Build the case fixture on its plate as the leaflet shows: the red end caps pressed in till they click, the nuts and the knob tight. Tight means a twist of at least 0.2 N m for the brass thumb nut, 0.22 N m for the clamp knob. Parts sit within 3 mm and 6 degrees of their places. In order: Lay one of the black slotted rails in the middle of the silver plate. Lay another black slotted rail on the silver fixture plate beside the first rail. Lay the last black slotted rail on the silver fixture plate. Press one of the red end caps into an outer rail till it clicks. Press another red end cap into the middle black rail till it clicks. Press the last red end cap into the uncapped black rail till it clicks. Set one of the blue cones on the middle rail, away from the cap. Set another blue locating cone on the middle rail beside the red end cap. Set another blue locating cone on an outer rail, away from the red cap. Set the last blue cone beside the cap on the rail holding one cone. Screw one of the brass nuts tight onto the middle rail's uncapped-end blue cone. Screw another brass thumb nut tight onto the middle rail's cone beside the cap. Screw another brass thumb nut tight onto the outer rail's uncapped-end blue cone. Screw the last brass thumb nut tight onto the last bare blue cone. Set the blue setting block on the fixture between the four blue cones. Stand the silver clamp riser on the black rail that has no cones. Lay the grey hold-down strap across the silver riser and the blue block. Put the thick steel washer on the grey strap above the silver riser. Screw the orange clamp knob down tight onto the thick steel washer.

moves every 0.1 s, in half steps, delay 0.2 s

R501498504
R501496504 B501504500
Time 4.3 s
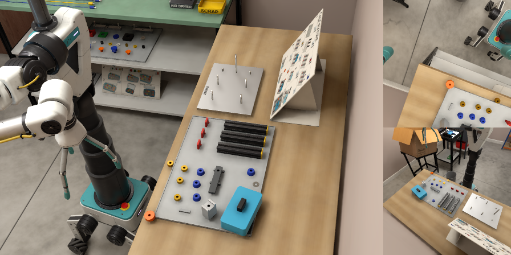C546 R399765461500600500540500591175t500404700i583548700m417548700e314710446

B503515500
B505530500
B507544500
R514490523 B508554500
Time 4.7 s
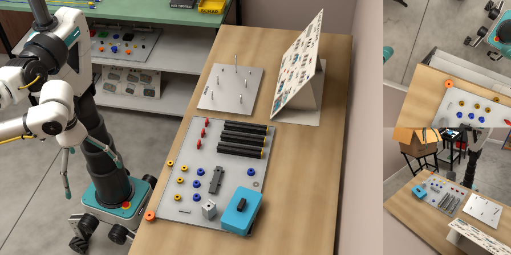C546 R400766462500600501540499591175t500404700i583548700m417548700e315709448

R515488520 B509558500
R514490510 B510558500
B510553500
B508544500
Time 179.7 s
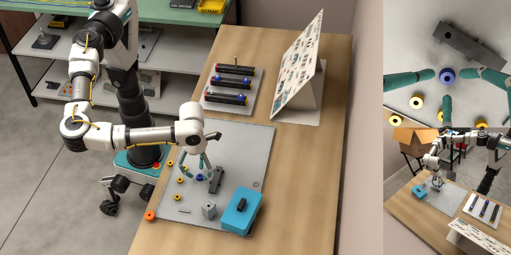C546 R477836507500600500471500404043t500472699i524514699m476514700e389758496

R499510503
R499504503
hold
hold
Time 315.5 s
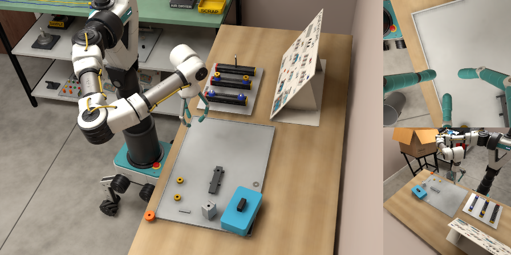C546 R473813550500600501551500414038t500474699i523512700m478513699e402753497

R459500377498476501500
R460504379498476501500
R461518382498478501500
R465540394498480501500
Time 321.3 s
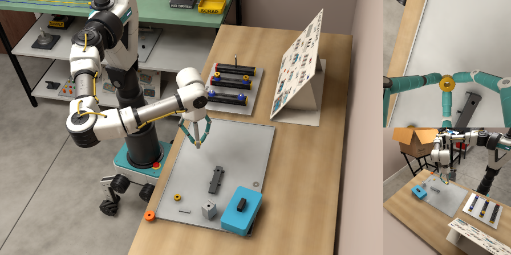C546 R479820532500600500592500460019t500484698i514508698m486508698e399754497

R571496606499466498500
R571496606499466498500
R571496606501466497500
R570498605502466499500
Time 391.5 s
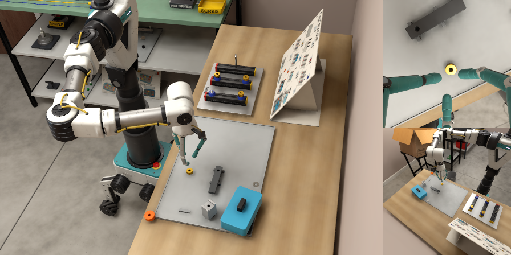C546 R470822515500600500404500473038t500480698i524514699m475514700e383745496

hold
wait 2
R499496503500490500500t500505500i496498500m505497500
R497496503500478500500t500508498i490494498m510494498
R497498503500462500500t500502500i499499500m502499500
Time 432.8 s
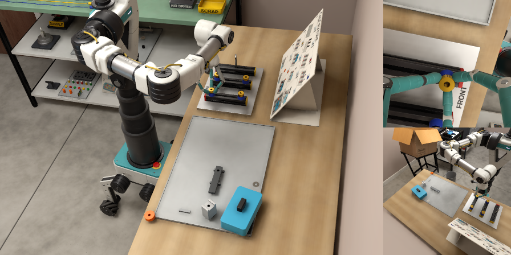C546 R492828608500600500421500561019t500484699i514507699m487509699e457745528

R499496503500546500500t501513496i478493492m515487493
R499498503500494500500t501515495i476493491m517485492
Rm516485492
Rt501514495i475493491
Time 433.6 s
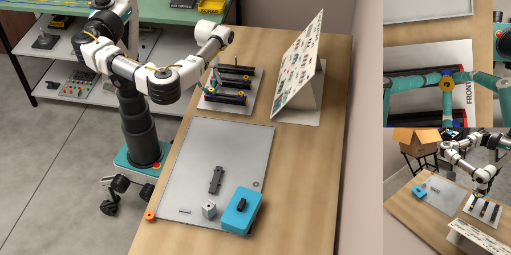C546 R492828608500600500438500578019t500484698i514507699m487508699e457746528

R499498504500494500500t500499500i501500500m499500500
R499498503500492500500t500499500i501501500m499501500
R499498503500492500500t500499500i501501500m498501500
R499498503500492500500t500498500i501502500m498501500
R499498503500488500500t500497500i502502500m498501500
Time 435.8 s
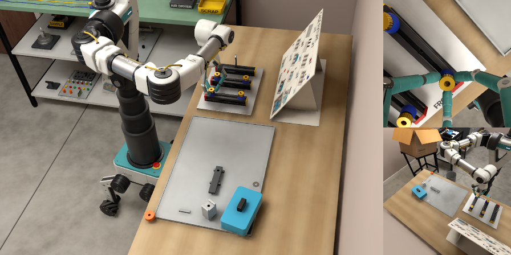C546 R492827609500600500400500502023t500483700i515509700m485509700e457745528

R499498503499556498500t500516495i481491493m515490493
R499498503500556500500t500519493i477489491m520487491
R499498503500558500500i477490491m519486491
R499498503500558500500t500517494i476491491m517485492
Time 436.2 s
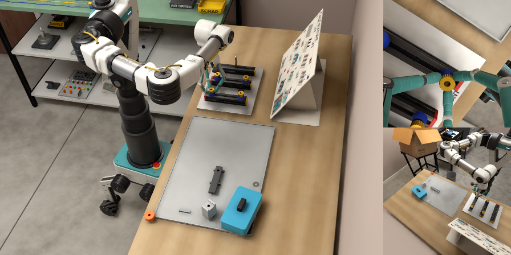C546 R492827609500600500404500529020t500484700i515507699m487509699e457745528

R499498503500500500500i475492491m516483492
Ri474494491m515482492
Ri474495491m514481492
hold
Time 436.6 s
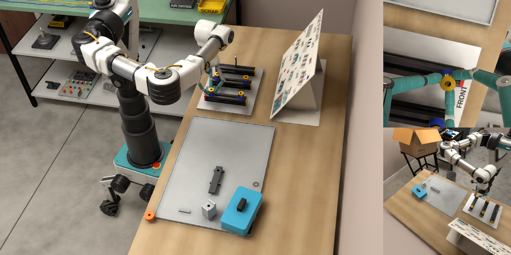C546 R492827609500600500416500554019t500485699i516505699m489511699e457746528

hold
hold
R499498503500502500500t500524491i465487485m526476486
R499498503500506500500t500526490i462486483m528475484
R499498503500510500500t500526489m528474483
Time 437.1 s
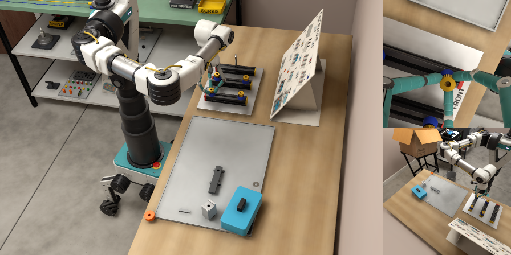C546 R492827608500600500411500545019t500485699i515507699m488510699e457746528

R499498503500516500500i462487482
R499498503500520500500
R499498504500522500500i461488482m528473483
R499498504500522500500
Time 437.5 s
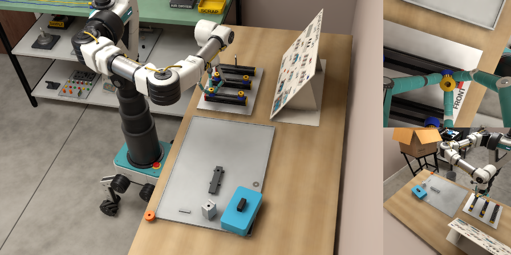C546 R492827608500600501413500549018t500486698i515507699m488510699e457746527

R498498505500524500500
R498498505500524500500
R499498503500524500500
R499498503500522500500i461490482m527472483
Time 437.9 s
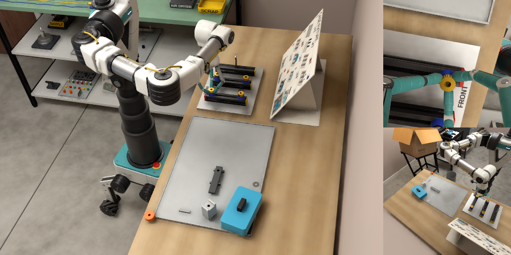C546 R492827608500600501420500560018t500486698i515507699m488510699e457746527

R499498504500522500500
R499498504500520500500
R499498504500516500500t501526490i460491482m527471483
R498496505499512498500
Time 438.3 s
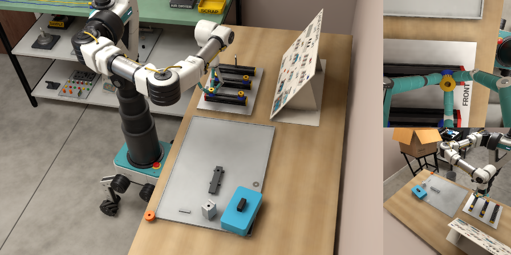C546 R492827608500600501429499570018t500486698i515507699m488510699e457746527

R498498505499510498500t501526490m526470483
R499498504500508500500
R499498503500498500500
Rt501526490i459492482m526469482
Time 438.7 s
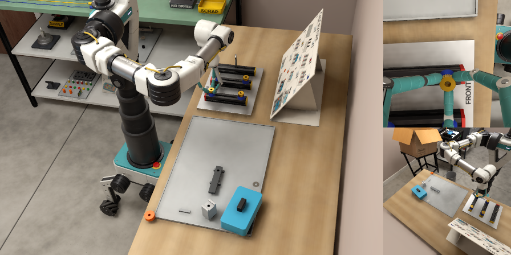C546 R492827608501600500434500576018t500485698i515507699m488510699e457746527

hold
hold
hold
Rt501517494i475491490m520483490
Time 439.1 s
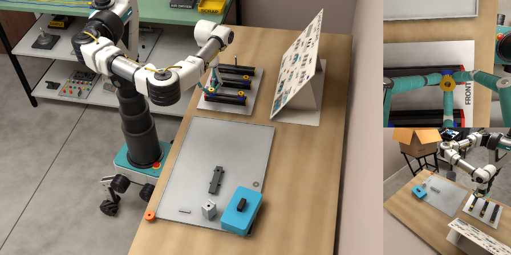C546 R492827608500600501433500574018t500486698i514507699m488509699e457746527

Rt500504499i493499498m504495498
Rt500499500i500501500m499500500
Rt500499500i500502500m498500500
Rt500498500i501502500m498500500
Rt500498500i501502500m498500500
Rt500493500i505504500m494502500
Rt500490500i508505500m491504500
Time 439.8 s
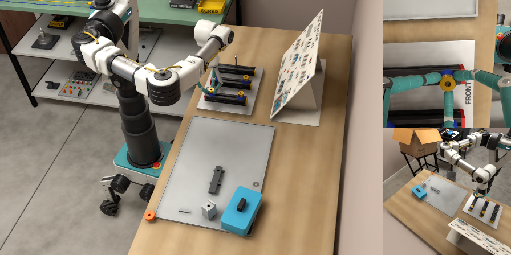C546 R492827608500600501434500575023t500483699i517508700m486511699e457746527

Rm492503500
Ri503503500
hold
Rm499500500
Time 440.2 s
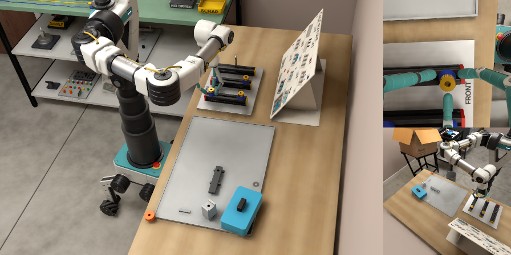C546 R492827608500600501434500575041t500473699i524513700m478514699e457746527

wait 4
R499492503
R499476503
R500454500
R502426487
R505418465500498500500
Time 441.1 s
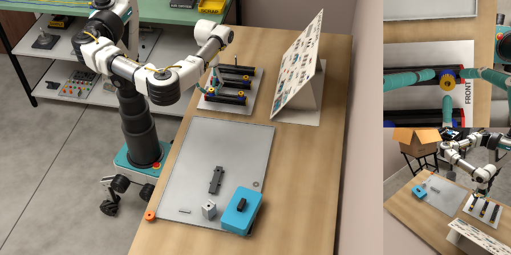C546 R492826608500600501434500575043t500472699i524514700m476514699e457746527

R507438428500494500500
R510466397500492500500
R514488376498490501500
R515496372498490501500
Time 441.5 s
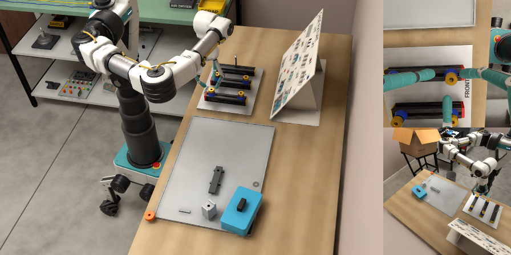C546 R493814603501600501433500574043t500472699i524514700m476514699e452740523

R515498372498490501500
R515498372498490501500
R515498372498490501500e425502456
R515498374498490501500
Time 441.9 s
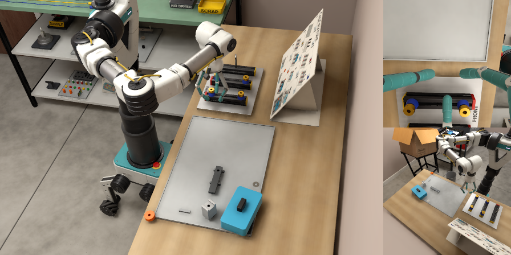C546 R496813580500600501428500570043t500472699i524514700m476514699e438741512

R515498374497492499500
R515498374499492498500
R515498372499490498500
R515498372498490501500
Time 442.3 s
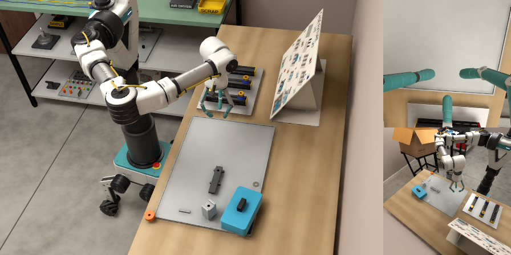C546 R499813557500600501424499565043t500472699i524514700m476514699e427742505

R515498372498490501500
R515498372498490501500
R515496372497490499500
R515496372497490499500e488498496
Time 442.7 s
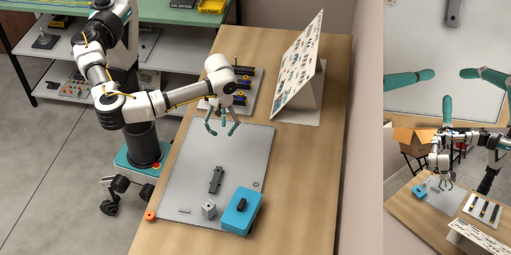C546 R502813534500600501421499561043t500472699i524514700m476514699e419743502

R515496372497490499500e493496498
R515496372497490499500
R513498373497490499500
R513498375497492499500
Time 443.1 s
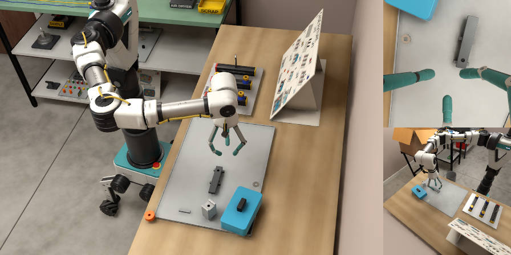C546 R505813510500600501417499556043t500472699i524514700m476514699e416743501

R515496374497492499500
R515496374497490499500
R513498379497490499500
R510502395497492499500
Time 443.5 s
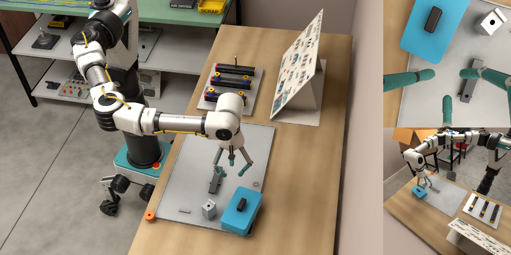C546 R507813487500600501414499551043t500472699i524514700m476514699e419743502

R507514430
R505520465
R500518489
hold
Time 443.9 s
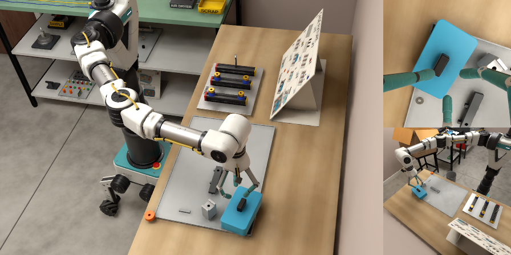C546 R510814468500600501412499547043t500472699i524514700m476514699e428744506

R499498503498498501500
R499496504
hold
hold
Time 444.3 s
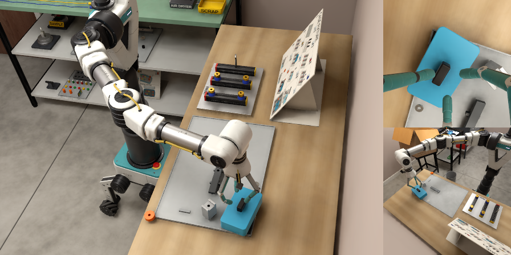C546 R510817466500600500411500546043t500472699i524514700m476514699e429745506

hold
hold
R498496505
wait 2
R500508506
R503520509
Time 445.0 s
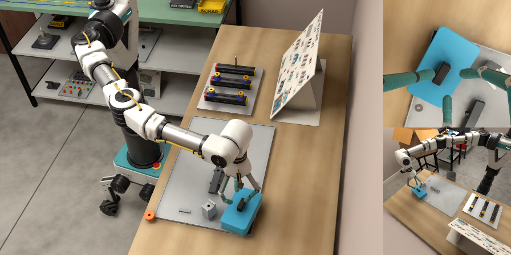C546 R510817466500600500411500546043t500472699i524514700m476514699e430745507

R503532509
R503536509498502501500
R501536508
R500532506
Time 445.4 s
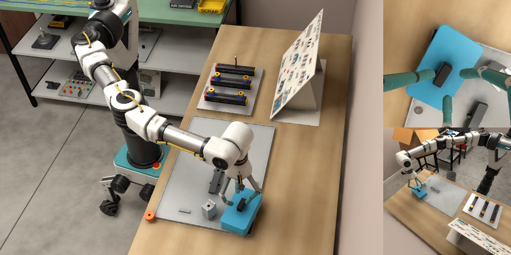C546 R511821467500600500411500546043t500472699i524514700m476514699e430747507

R499522504
R499516503
R497508503
hold
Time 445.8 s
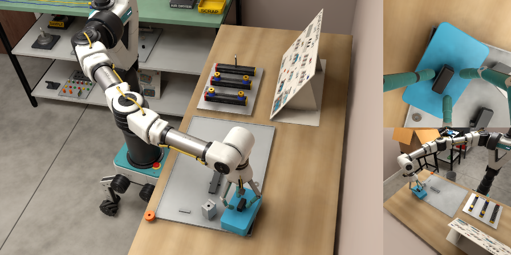C546 R511826467499600499411500547043t500472699i524514700m476514699e430749507

hold
hold
Rt500507502i490494500m509494501
hold
Rt500508502i490494500m510494500
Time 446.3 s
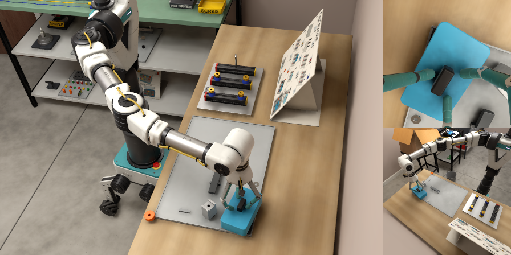C546 R511827467499600499411500547043t500472699i524514700m476514699e430750507

Rt500511500i494496500m507496500
Rt500512499i497498500
Rt500514498i498498500
R498498505t500516496i496496499m505496498
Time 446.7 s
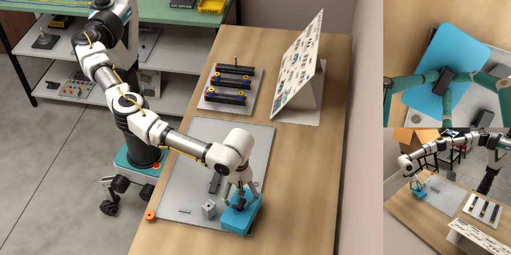C546 R511827467499600499411500547021t500481702i513508700m487508700e430750507

Rt500519494i495493498m506493497
Rt500520494i494490497m507490496
Rt500520493i493487496m507487495
Ri492484494m507484494
hold
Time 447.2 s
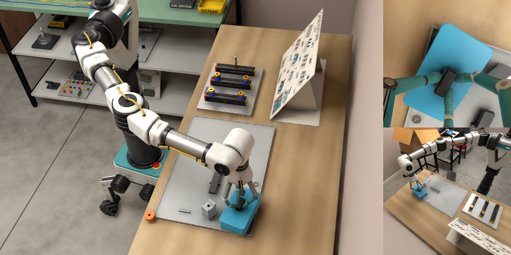C546 R511827467499600499412500547018t500484702i512509700m488510700e430750507

hold
R497478503
R498456505
R500422511
R497400522
R497398552499498498500
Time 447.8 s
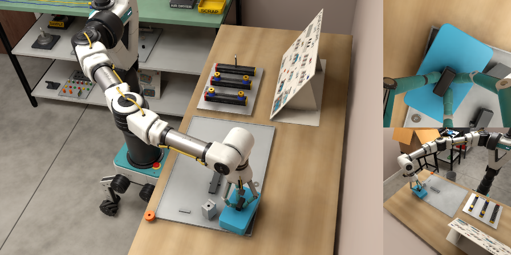C546 R511825467499600499411500547018t500483702i512508699m488509699e430749507

R495416582499496498500
R496448609499494498500
R495474625
R497490632502496499500e478498491
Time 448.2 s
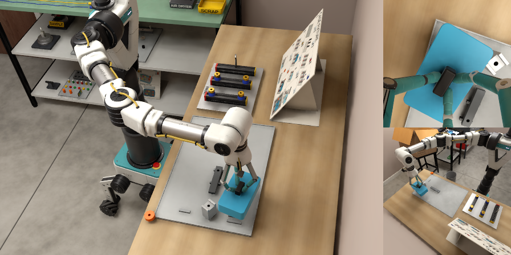C546 R511810474500600499411501546018t500483702i512508699m488508699e426742505

R496492633502496499500e487498494
R496494635502494499500e495500498
R496496633502494499500
R496494633502494499500
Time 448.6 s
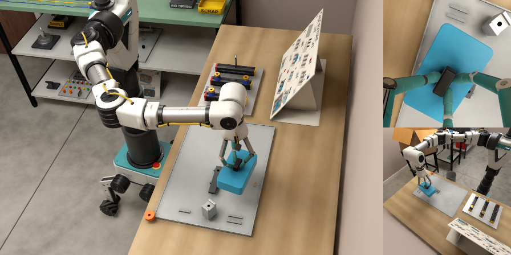C546 R511807496501600498410502543018t500483702i512508699m488508699e421741503

R496494633
R496496633502496499500
R496496633499496498500e527496512
R496496633499494498500e531492515
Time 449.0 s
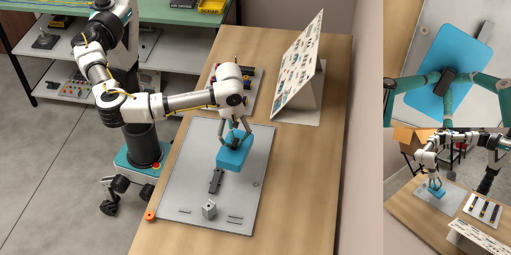C546 R510807519502600498408502540018t500483702i512508699m488508699e421741503

R496494633
R496494633502494499500
R498498632502494499500
R497496630502494499500
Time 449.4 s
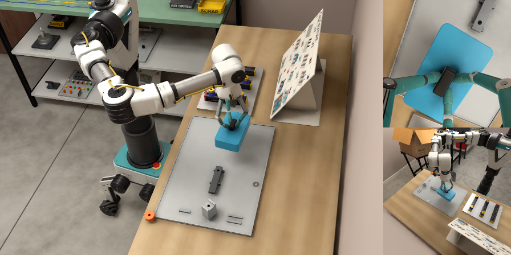C546 R509807542503600498407503537018t500483702i512508699m488508699e427739506

R496494633501496497500
R496494633499496498500
R496496633499496498500e562492544
R497496630500494500500e565486552
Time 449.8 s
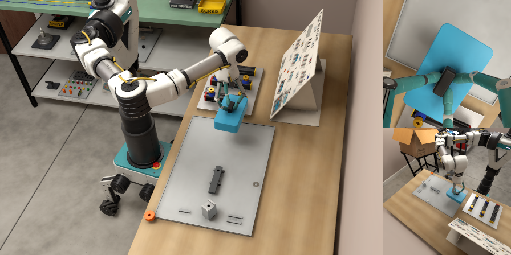C546 R509807565503600498406504534018t500483702i512508699m488508699e437739511

R495496631502494499500
R495494631501494497500
R495496631
R497496626499496498500
